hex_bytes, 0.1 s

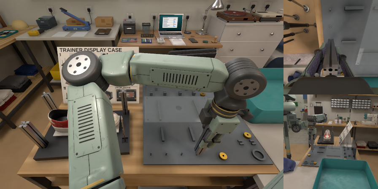R 215 410 239, 0 100 0, 1 0 100, 24. Base. Head -29 41. Camera 535, 0 66 75, 100 0 0

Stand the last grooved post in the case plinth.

8808167128027FF7F3E70800800800800800
